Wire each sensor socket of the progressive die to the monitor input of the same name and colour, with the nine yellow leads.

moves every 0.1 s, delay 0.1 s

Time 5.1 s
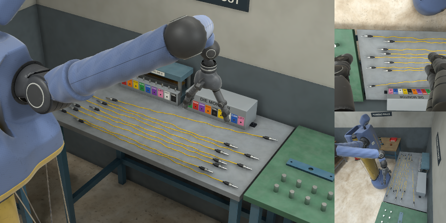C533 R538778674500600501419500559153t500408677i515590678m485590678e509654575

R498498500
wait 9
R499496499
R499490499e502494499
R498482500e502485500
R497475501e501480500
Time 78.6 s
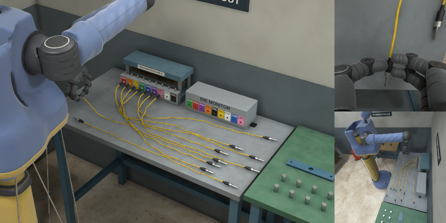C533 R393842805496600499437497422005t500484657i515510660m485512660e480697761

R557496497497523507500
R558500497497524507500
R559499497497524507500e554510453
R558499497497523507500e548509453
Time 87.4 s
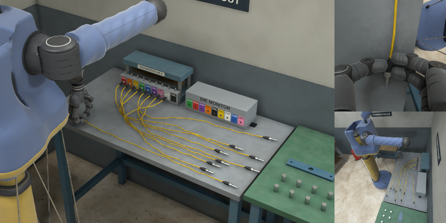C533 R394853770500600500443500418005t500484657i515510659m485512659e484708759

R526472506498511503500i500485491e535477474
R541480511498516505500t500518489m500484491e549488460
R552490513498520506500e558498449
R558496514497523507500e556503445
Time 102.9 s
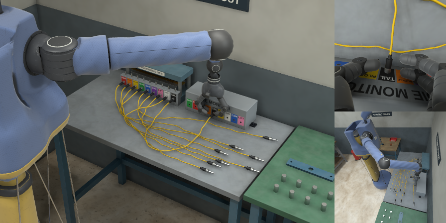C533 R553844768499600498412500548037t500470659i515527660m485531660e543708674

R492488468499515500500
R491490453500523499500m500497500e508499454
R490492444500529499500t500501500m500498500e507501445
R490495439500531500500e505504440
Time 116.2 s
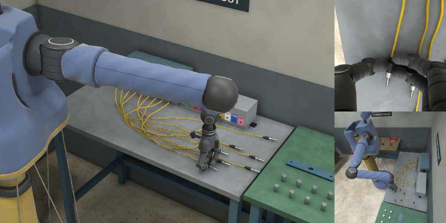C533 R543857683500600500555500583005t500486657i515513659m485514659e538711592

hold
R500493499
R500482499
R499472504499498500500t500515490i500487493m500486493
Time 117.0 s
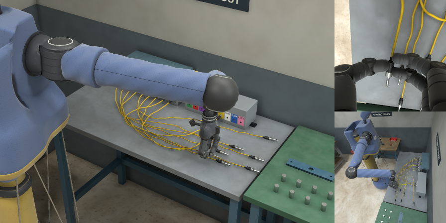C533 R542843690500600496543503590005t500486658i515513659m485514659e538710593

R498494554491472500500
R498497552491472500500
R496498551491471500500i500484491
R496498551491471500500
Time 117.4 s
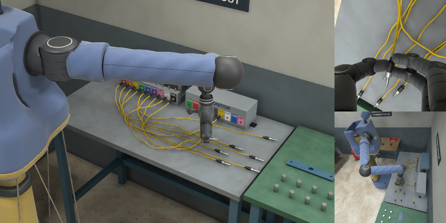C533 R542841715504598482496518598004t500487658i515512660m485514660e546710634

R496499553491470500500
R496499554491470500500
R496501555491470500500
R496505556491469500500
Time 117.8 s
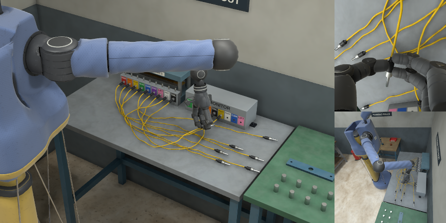C533 R542841736512596474458529586004t500487658i515512659m485514660e546710660

R497508555492469500500e481504572
R497511552492470500500e477504569
R497511545493474500500e477506559
R497509529496482499500e483502540
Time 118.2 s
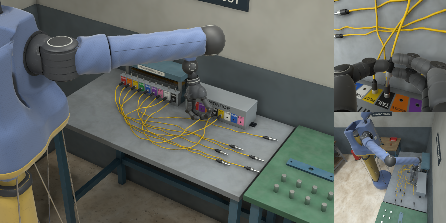C533 R541845760524592469425538554004t500487658i515512659m485514660e538712692

R498505513499491499500e491500520
R499499503500497499500e497500505
Rt500515491i500487493m500487493
Rt500513492i500489494m500488494
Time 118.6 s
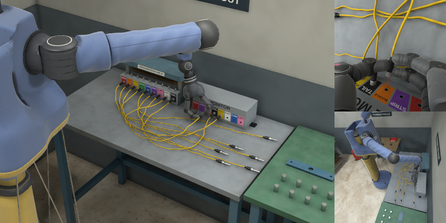C533 R541848766529591470419540543004t500487658i515512660m485514660e533711703

hold
R499499500500500500500
hold
R500498501501499499500
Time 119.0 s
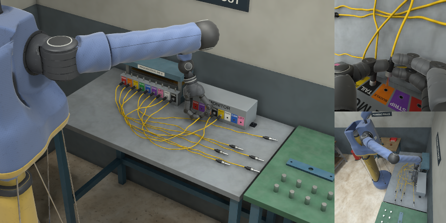C533 R541848766529591470419540543005t500486658i515512660m485514660e533711703

R502499503503499498500e499496503
R503499505
R503498507
R504498508
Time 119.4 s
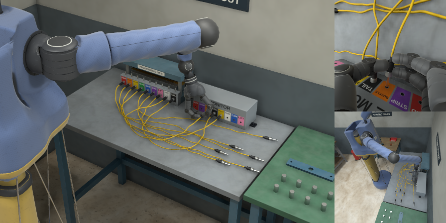C533 R543848768531591472419540543004t500486658i515512660m485514660e532710704

R505498510e494497511
R507498511e493497513
R508497513t500514491i500488493m500487493e493501513
R508498514t500516490i500486493m500485492
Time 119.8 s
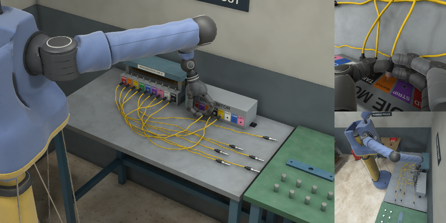C533 R545848772531591472419540543004t500486658i515512660m485514660e531709707

R510498517t500518488i500485492m500484491
R508498515501500500500
Rm500484491
R507497511t500518488
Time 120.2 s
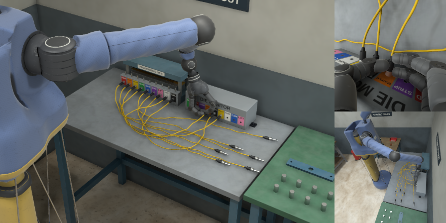C533 R547848774532591475419540542004t500487658i515512659m485514660e530709708

hold
hold
R505497509t500514491i500488494m500487493
R502497506t500501496i500500498m500499497
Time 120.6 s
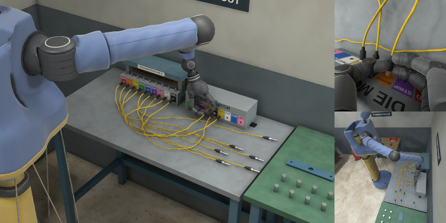C533 R547848774533591475419540542004t500487658i515512659m485514660e530709708

R501497504498503501500t500489501i500511500m500509499
R500497503t500486503i500514501m500512500
R499496501t500485504i500513502m500513501
R498496500t500492500i500506501m500510501
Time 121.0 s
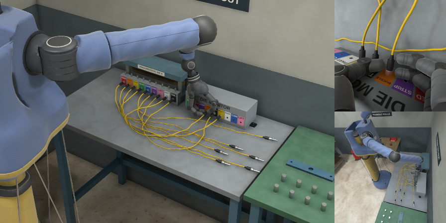C533 R547849775533591477418540542025t500475660i515523660m485522659e531708707

R496493501m500507500
R494488502t500501499
R494486500m500501500
R496487497498503501500t500502500m500499500
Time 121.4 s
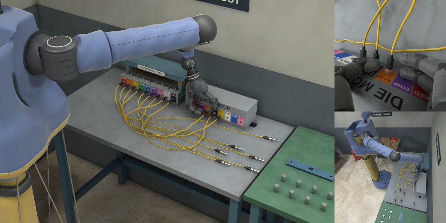C533 R545845775532591475419540542035t500471659i515526660m485531660e531707707

R502489487500507501500m500498501
R510489476503513500500m500497500
R520489464506520500500m500497500
R528491455507526501500m500497500e521498451
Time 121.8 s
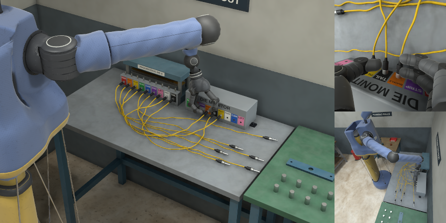C533 R550841765527593473428538559033t500472659i515526660m485528660e536705696

R532494450508530501500e521500445
R532496449509531501500e519504438
R533498448509531500500e517506437
R533498448509531500500e512506436
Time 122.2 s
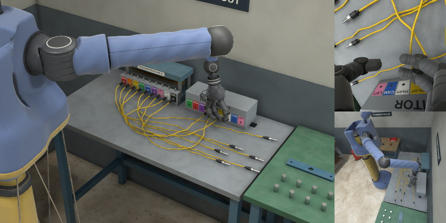C533 R563840746515596476457528586032t500472659i515526660m485526660e543705676

R533498448509531500500e509505437
R533498448509531500500
R533498448509531500500
R533499448509531500500
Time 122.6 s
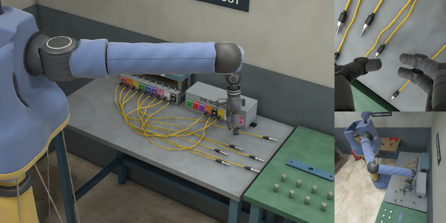C533 R580840720504599486509514599032t500472659i515526660m485526660e547707639

R531504450509530500500
R529511452509528500500
R523517462507522500500
R515521475505514500500
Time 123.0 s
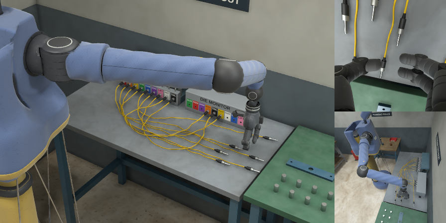C533 R591844702500600497545503589032t500472659i515526660m485526660e545710620

R507518489502507499500
R501511496e500501505
R498503500
hold
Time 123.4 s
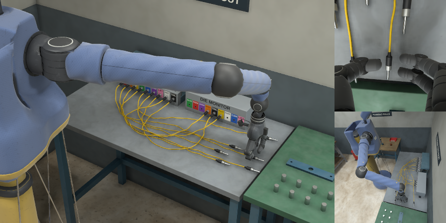C533 R595852698500600500554500584031t500472659i515526660m485526660e544712616

hold
hold
hold
hold
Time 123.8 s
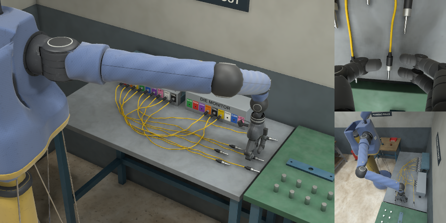C533 R595852697500600500554500584032t500472659i515526660m485526660e544711616

hold
R498498501
hold
hold
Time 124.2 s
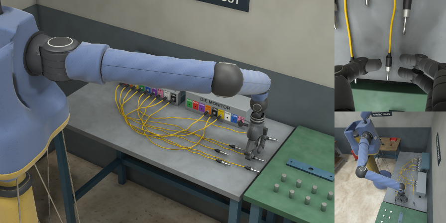C533 R594852698500600500553500585032t500472659i515526660m485526660e544711616

R498502498501500500500t500501500i500498500m500498500
R497507497501501500500t500504500i500495500m500495500
R497509498m500495500
R498509500t500504500i500495500m500495500
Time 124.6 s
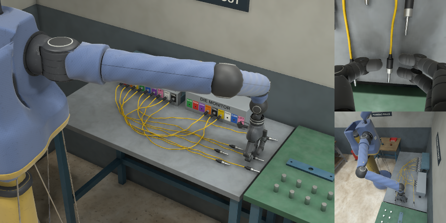C533 R594854697500600500554500584026t500475659i515523660m485523660e544712616

R499506499t500503500i500495500m500495500
R499503499t500503500i500495500m500495500
Rt500503500i500495500m500495500
Rt500504500i500495500m500495500
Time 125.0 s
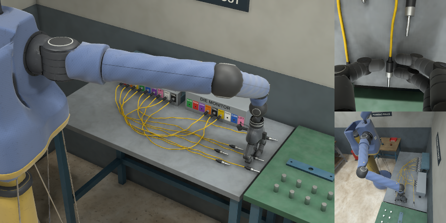C533 R594857697500600500554500584016t500479659i515517660m485516660e544713617

Rt500504500i500495500m500495500
Rt500504500i500495500m500495500
Rt500499500i500496500m500501500
Rt500500499i500501500m500500501
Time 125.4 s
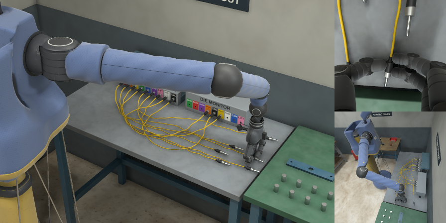C533 R594857697500600500554500584009t500481659i515512660m485513660e544713617

R499498499t500507496i500495497m500494497
R499489499t500515492i500490494m500488494
R498478500t500519489i500485492m500485492
R495469504499497500500m500485492
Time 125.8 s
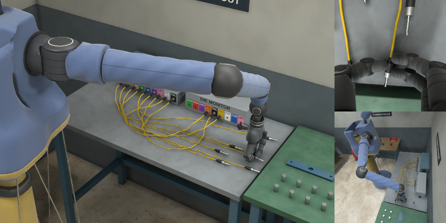C533 R594854697500600500554500584006t500484657i515511659m485512659e544713616

R490466509498494500500t500517490i500485492
R480471523496487500500t500517490m500484492
R470480536493478501500t500518489e507493541
R464490544491473501500m500484491e508493557
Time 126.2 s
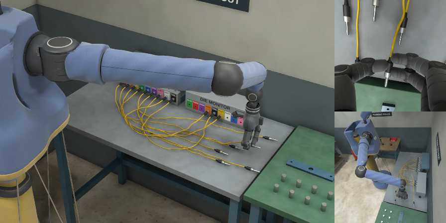C533 R586841707500600495536504593005t500484658i515511659m485512660e545709621

R461496548491471501500
R458499549491470501500
R458498547491470500500
R458498547491470500500e497497570
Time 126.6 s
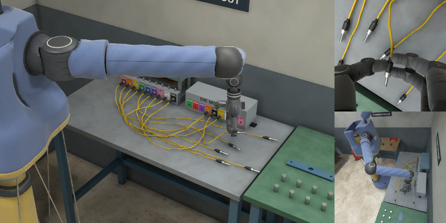C533 R571841725504599484498516599004t500485658i515511659m485512660e547708640

R458498547490470501500e492497574
R458498548491470501500
R458500548491470500500e485501571
R459505546491471500500e481502573
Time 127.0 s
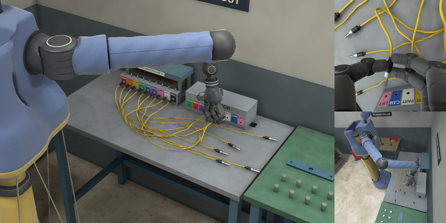C533 R554841746514596474454529584004t500485658i515511659m485512660e544706670

R459508547491471500500e477504571
R462511543492473500500
R466513536493477500500
R477509524496485500500
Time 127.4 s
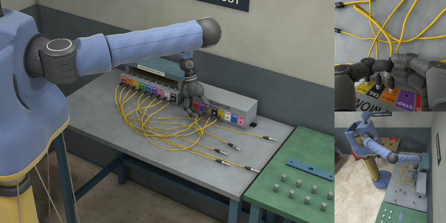C533 R537845766526592470424538553004t500485658i515511659m485512660e534707700

R488505512498492500500
R496501503
R498499499500499501500
hold
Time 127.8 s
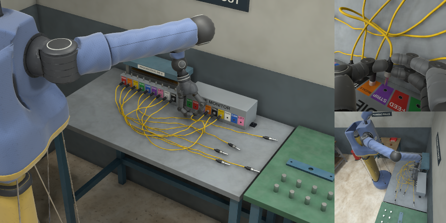C533 R533848771529591470419540543004t500485658i515511659m485512660e529709710

R498498500501500500500
hold
hold
hold
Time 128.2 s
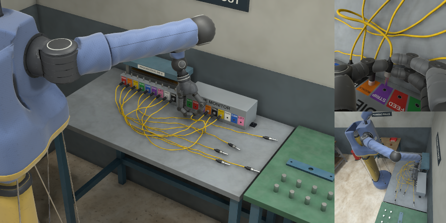C533 R533848771529591471418539542004t500485658i515511659m485512660e530709709

hold
hold
hold
hold
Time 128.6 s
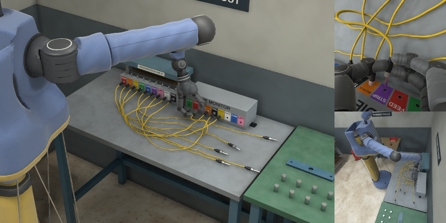C533 R533848771529591471418539543004t500485658i515511659m485512660e530709709

hold
hold
hold
R501500502502499498500
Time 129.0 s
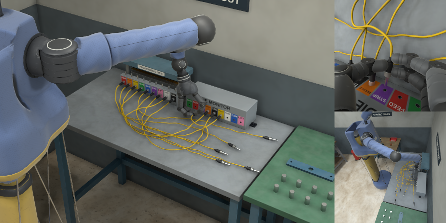C533 R533848771529591471418539543004t500485658i515511659m485512660e530709709

R503500504504498497500
R504500505
R505499507501499499500
R505498509
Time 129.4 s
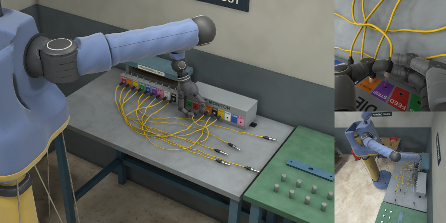C533 R535849773531591474419540542004t500485658i515511659m485512660e530709709

R506498510
R507498512
R508498514
R509498515
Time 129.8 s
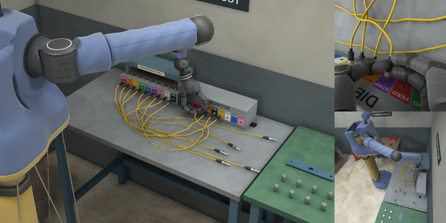C533 R538849777532591474419540542004t500485658i515510659m485512660e529710711

R510497518
R507498513
hold
hold
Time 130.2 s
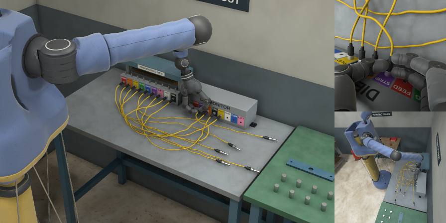C533 R539849779533591476418540541004t500485658i515511659m485512660e528711713

R504498507t500515490i500487493m500485491
R502498505t500505497i500498498m500497496
R501498503t500492500i500511500m500509499
R500498502t500488502i500515502m500514500
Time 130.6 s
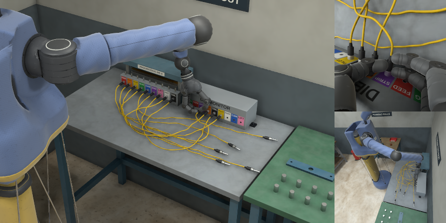C533 R539849780533591476418540541006t500484657i515512659m485513660e528711713

R498497500t500487503i500516502m500514501
R497496500t500490502i500508501m500512501
R495492501t500493500i500502500
R494487501t500499499m500504500
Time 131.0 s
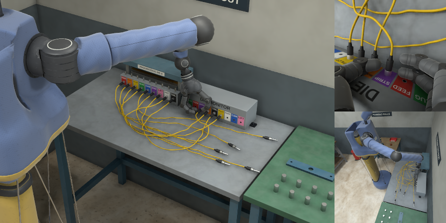C533 R539849780533591476418540542035t500470660i515527660m485528660e529711712

R494485499t500499500i500495498m500495498e498494505
R496487494499503501500t500510496i500489495m500485495e501495500
R500488483502510500500t500515492i500487494m500483494
R505487471505518500500t500501501i500504502m500502502
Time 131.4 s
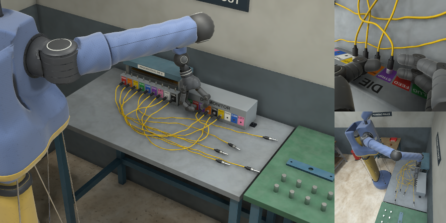C533 R537843778531592475420540545024t500474657i515519657m485521657e529708711

R510489458507527501500i500509504
R514492449509533501500t500493504
R514496447510536501500e523495438
R514497448510536501500
